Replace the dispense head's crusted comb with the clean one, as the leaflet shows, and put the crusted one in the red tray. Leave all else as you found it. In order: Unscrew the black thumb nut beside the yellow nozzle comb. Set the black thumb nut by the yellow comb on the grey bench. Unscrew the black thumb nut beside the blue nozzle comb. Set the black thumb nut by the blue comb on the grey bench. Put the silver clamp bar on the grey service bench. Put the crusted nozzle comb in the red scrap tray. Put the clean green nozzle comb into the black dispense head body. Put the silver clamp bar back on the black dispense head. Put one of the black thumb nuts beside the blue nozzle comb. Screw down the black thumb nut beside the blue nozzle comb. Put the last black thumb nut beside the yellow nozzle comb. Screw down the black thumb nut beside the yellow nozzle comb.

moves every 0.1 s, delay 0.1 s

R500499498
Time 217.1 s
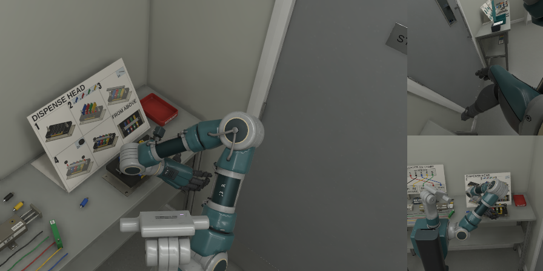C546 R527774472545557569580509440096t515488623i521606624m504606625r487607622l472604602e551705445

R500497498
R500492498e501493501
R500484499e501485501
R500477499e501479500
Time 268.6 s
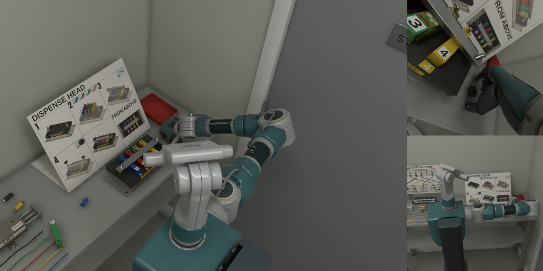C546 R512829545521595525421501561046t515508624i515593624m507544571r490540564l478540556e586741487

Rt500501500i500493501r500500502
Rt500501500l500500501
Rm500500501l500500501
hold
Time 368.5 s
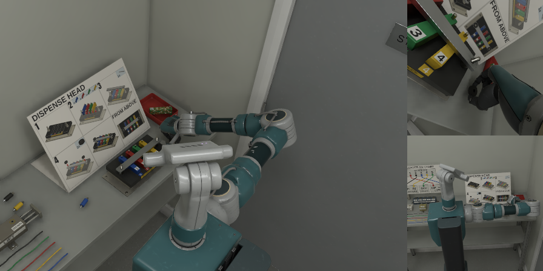C546 R512823545521594525421501561011t515529624i516566625m506543564r490541556l478541551e589740485

R499449497
R498448495
R489457486
R478475473
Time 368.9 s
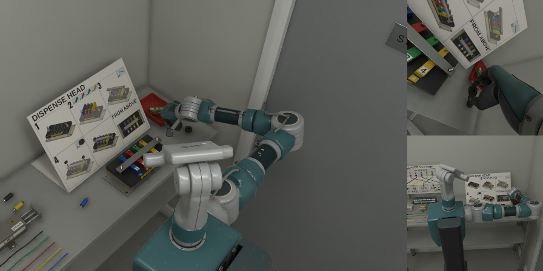C546 R510803543521594525421501561011t515529624i516566625m506544563r490543556l478542551e593738482

R468490462
R465497458
R465499458
R465500458
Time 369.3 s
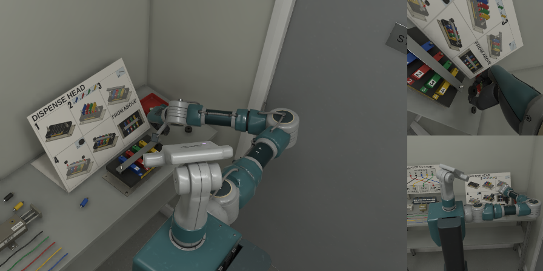C546 R497800527521594525421501561011t515529624i516566625m506544563r490543556l478542551e587739486

R465500458e471502518
R465499458
R465499458
R465500458
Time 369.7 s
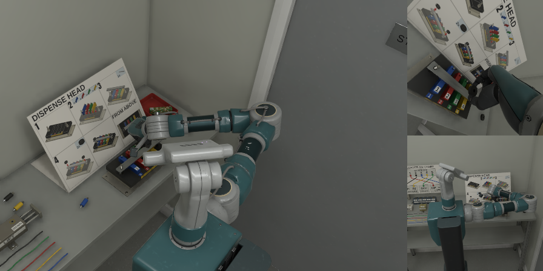C546 R482800510521594525421501562011t515529624i516566625m506544563r490543556l478542551e573741493

R467501461
R471503465e459493513
R479506473e466491508
R488507485e480496504
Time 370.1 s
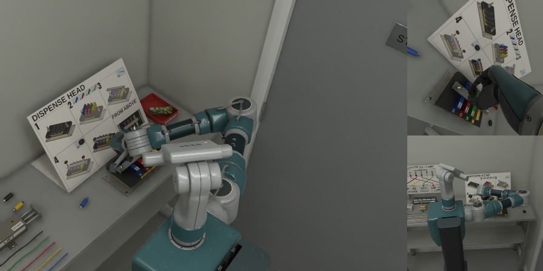C546 R470801497521594526421501561011t515529624i516566625m506544563r490543556l478542551e557740498

R496510492e492504501
Re499502500
hold
hold
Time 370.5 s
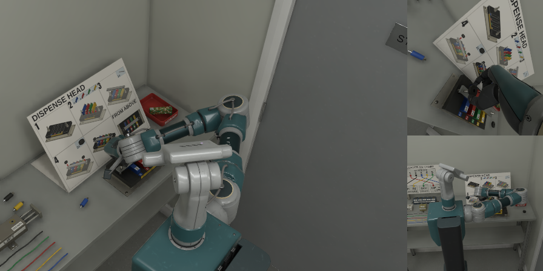C546 R469804495521594525421501562011t515529624i516566625m506544563r490543556l478542551e554741499

Rt504519494i502482494
hold
hold
R501500499501500500500
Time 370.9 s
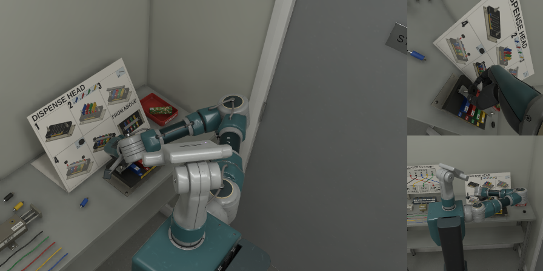C546 R469804495521594525421501561011t517529624i516566625m506544563r490543556l478542551e554741499

R501502499503500500500t501519494m500501500
R500504499504500500500
R500504498
R500504498
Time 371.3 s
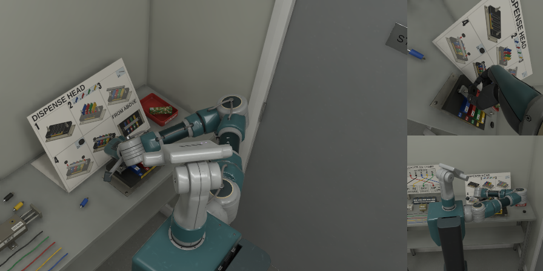C546 R469806495521593529421499561012t517529624i515566625m506545563r490543556l478542551e553742499

R501504499
R500505499
R500500499
R500496499
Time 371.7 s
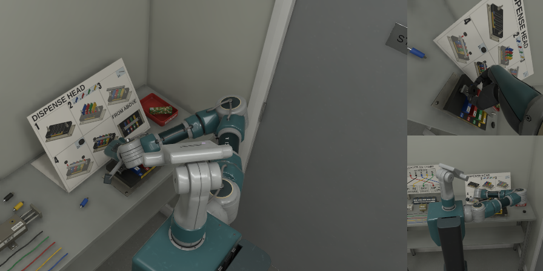C546 R469807495522593529421499561012t516529624i515566625m506545563r490543556l478542551e553742499

hold
hold
Rt501519494
hold
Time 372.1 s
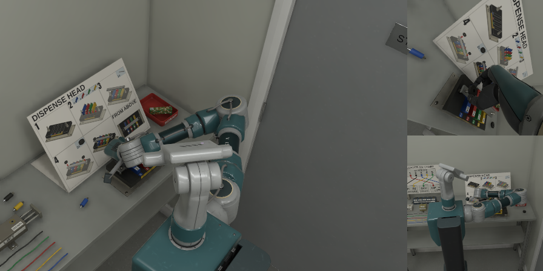C546 R469806495521593529421499561012t516529624i515566625m506545563r490543556l478542551e553742499

hold
R500498499
R500495499
R500494499
hold
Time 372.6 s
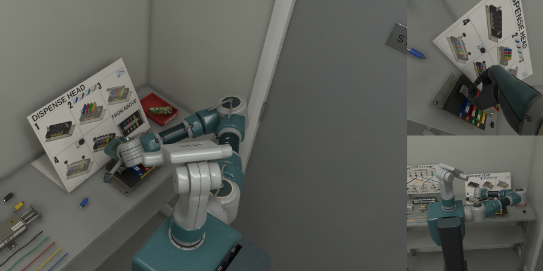C546 R469805495521593529421499561012t516529624i515566625m506545563r490543556l478542551e554742499

hold
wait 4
R500500498499500499500
R500500497t500518494
R500501497
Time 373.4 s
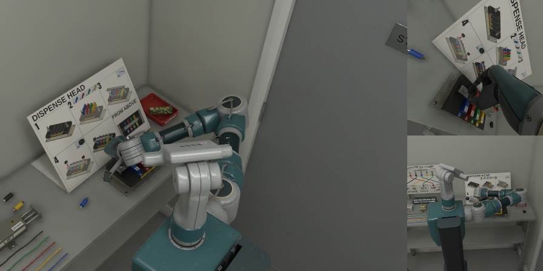C546 R469805495522593528421500561012t516529624i515566625m506545563r490543556l478542551e553742499

R501502498
R501502499
R500501500
hold
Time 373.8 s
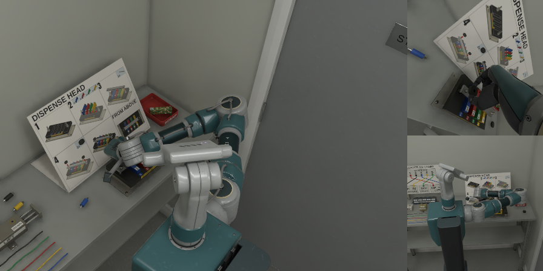C546 R469806495522593528421500561012t514529624i516566625m506545563r490543556l478542551e553742499

R499501498
R500501497
R501501497t503518494
R502500498
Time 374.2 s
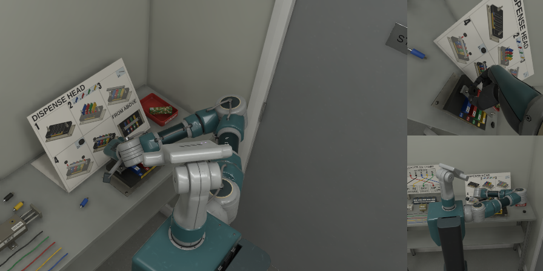C546 R469806495522593528421500561012t514529624i516566625m506545563r490543556l478542551e553742499

R502500499
hold
R500501499
R500502499
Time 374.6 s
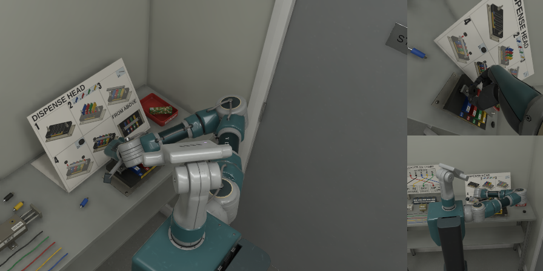C546 R469807495522593528421500561011t515529624i516566625m506545563r490543556l478542551e553742499

R500503498
R500504498
R500504499
R500503499
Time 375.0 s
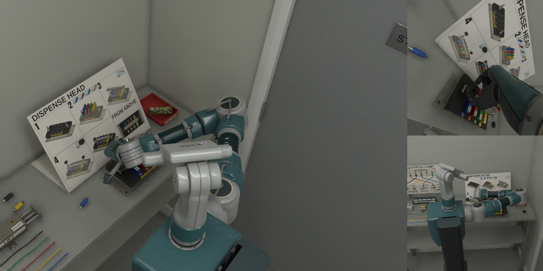C546 R469808495522593528421500561011t515529624i516566625m506545563r490543556l478542551e553743499

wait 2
Rt502513497i502487497
Rt500504499i500496499
Rt500499500i500501500
Rt500499500i500501500
Rt500498500i500501500
Rt500498500i500502500
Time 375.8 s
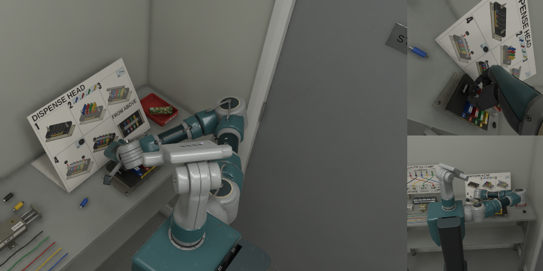C546 R469809495522593528421500561015t515526624i515568625m506545563r490543556l478542551e553743499

Rt500493500i500506500m500499502r500499502l500499501
Rt500490500i500509500m500499505r500498504l500498504
Ri500507500m500500506r501497505l501497504
Rm500500506r500499506l501499505
Rm500500505
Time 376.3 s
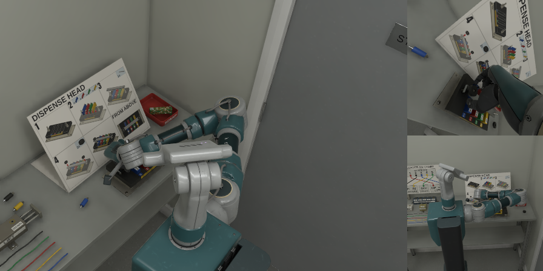C546 R469809495522593528421500561028t515517624i515577625m506545569r490540560l478539554e553743499

Rm500499504r500500504l501500503
Rm500499503l501499502
Rr500500502l500500502
hold
Rr500500501
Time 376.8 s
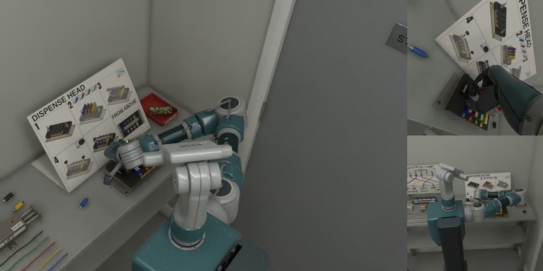C546 R469809495522593528421500561029t515516624i515577625m506543574r490540566l478539559e553743499

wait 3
R501500499499499504500
R502501499498499509500
R504502499498498514500
R504502498498498518500
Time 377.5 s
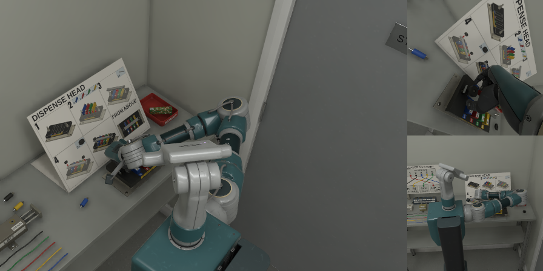C546 R469809495514595526421495561029t515516624i515577625m506543574r490540566l478539559e559743498

R504503499497498519500
R503503499497498519500
R502503500498498518500
R502503499498498516500
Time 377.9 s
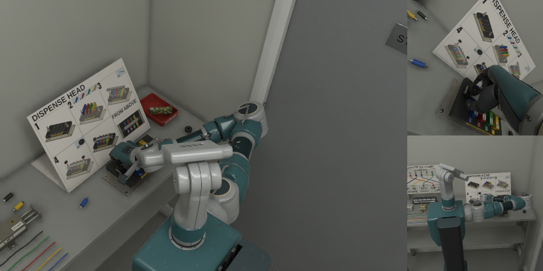C546 R470811495488597523423477559029t515516624i515577625m506543574r490540566l478539559e571744494

R502502498498498512500
R502501498499499508500
hold
hold
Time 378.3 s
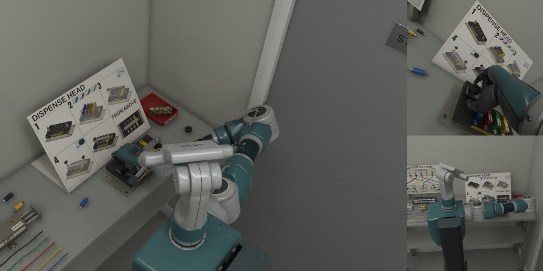C546 R470811495473594521426466558029t515516624i515577625m506543574r490540566l478539559e576744492

hold
hold
R500499499
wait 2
R503499496
R507498495
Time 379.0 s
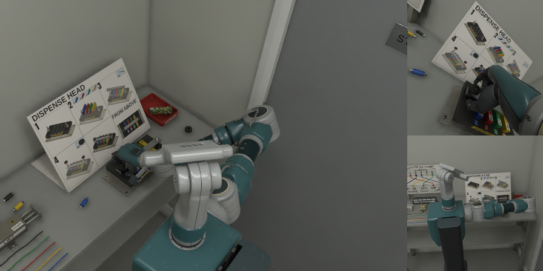C546 R470811495473594520426466558029t515516624i515577625m506543574r490540566l478539559e576744492

R515499497
R521499500
R522500496
R519500489
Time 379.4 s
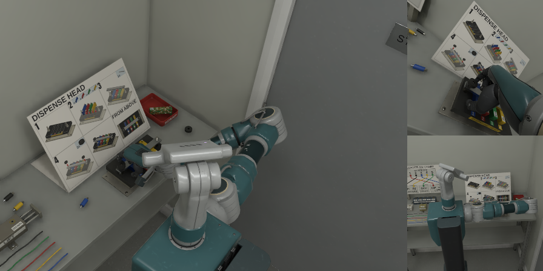C546 R477811494473594521426466558032t515516624i515583625m506543574r490540566l478539559e583741489

R510500480t500500501i500494500
R500499476i501492500
R489500479i502493500
R480500483i502495500
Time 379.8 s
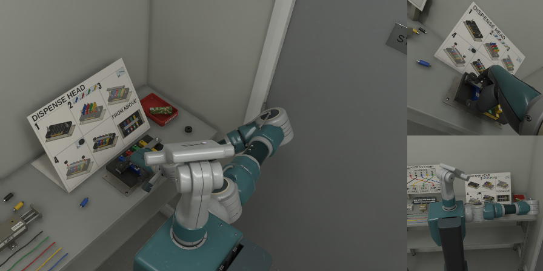C546 R479811488473594521427466559027t515516625i514573625m506543574r490540566l478539559e583742489

R477500496i502501501
R481500508500499500500i501503501
R491500516i500504500
R502499519i499505500
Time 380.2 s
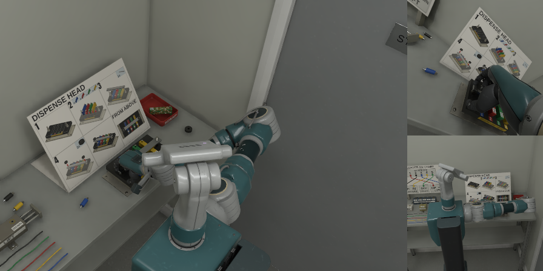C546 R471811489473594520426466558027t515516625i517573626m506543574r490540566l478539559e576744492

R512499517i498506500
R519499513
R521500501
R519500489i499495499
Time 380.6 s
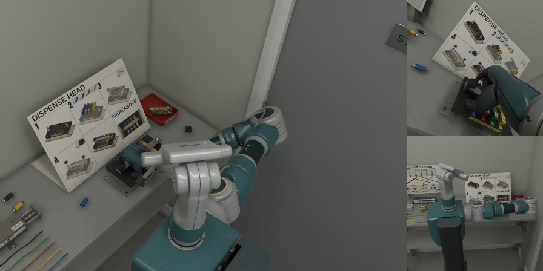C546 R477811495473594520426466558032t515516625i515583626m506543574r490540566l478539559e583741488

R510500480i500493499
R500499477i501492500
R489499479i502493500
R480500481
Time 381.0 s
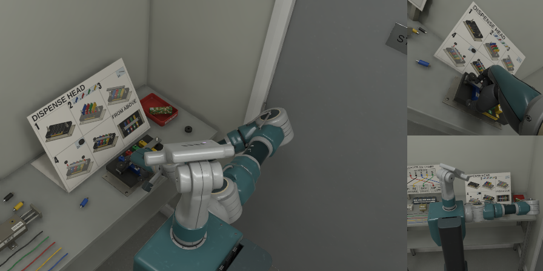C546 R480811490473594521427466559028t515516625i514576625m506543574r490540566l478539559e584741488

R477500494
R481501508i501505501
R491500517i500506501
R501499519i500505501
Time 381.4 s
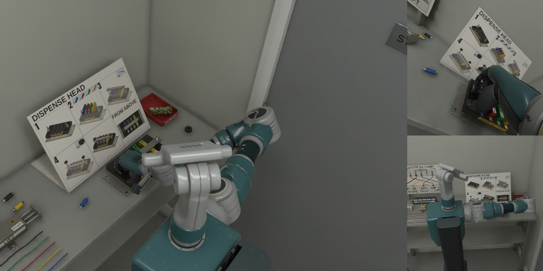C546 R471812489473594520426466558027t515516625i516574625m506543574r490540566l478539559e576744492

R512499516i499505500
R519499511i498502500
R521500500
R519499489i498495500
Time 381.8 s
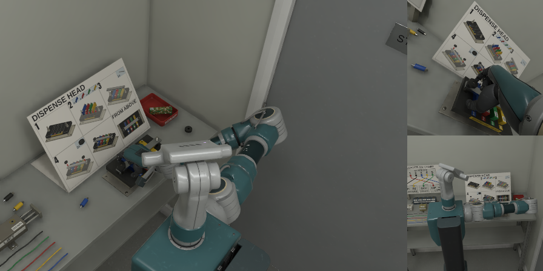C546 R477812494473594520426466558032t515516625i515584626m506543574r490540566l478539559e583742489

R510500480i499493500
R501500476i501492500
R489500478i502492499
R480500481i503492499
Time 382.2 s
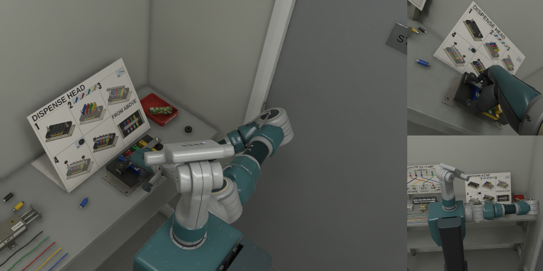C546 R480812489473594521427466560028t515516625i514575625m506543574r490540566l478539559e583742489

R475500492
R480500507i501504501e487501507
R491500516i500505501
R502499519i499504501
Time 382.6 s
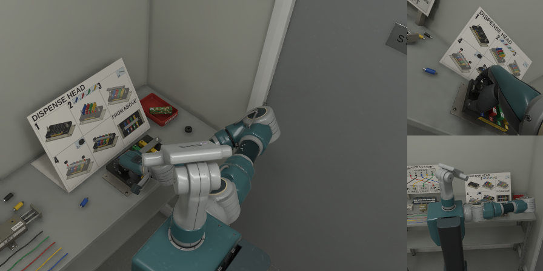C546 R471812489473594520426466558027t515516625i517573625m506543574r490540566l478539559e576744492

R512499516i498506501
R519499511i498503500
R521500500
R519500489i499496499
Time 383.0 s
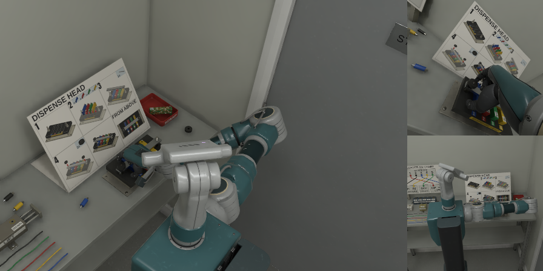C546 R477812494473594520426466558032t515516625i515584626m506543574r490540566l478539559e583741489

R510499480i500493499
R501499476i501492499
R490499478i502493500
R480500481i502494500
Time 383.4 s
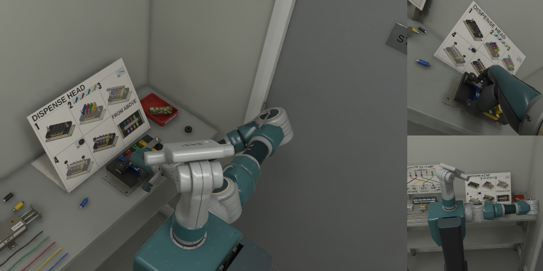C546 R480812489473594521427466559027t515516625i514574624m506543574r490540566l478539559e583742489

R476500493
R480500507i501504501
R491500517i500507501
R501500519i500506501
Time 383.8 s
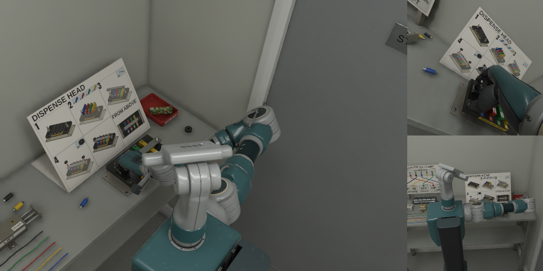C546 R471812488473594520426466558027t515516625i516573625m506543574r490540566l478539559e576744492

R512500516i499506501
R519499511
R521499499
R518499490i499496499
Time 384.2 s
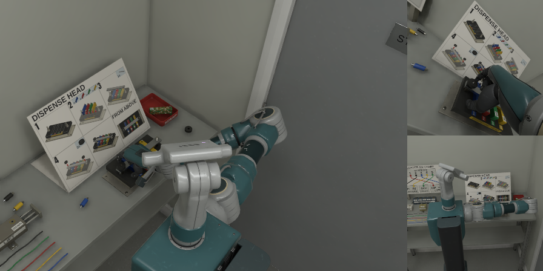C546 R477812495473594521426466558032t515516625i515584626m506543574r490540566l478539559e583741489

R511500488i499494499
Ri500494499
Ri501494500
Ri502494500
